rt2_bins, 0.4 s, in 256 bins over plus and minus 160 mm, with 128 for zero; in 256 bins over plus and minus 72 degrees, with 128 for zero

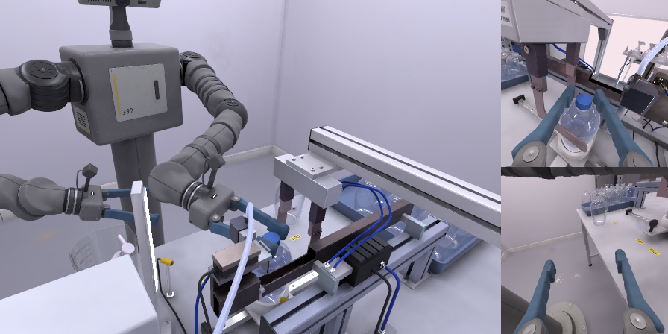R 361 -147 87, 33 89 -31, 94 -35 0, 124. L 751 -104 189, 94 28 -18, 29 -96 1, 41. Camera 1012 -470 564, -60 66 -45, 72 69 5

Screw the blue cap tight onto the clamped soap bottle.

0 128 128 128 128 128 128 0 128 128 128 128 128 128 254
